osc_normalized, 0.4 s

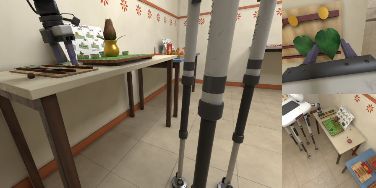R 601 13 828, -5 -15 -99, -96 29 0, 65. Base. Camera 243 496 866, 15 -93 -33, -99 -14 -5

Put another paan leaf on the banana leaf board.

[-0.242, -0.425, 0.083, 0.010, -0.005, 0.441, -0.09, 0.000, 0.000, 0.000]
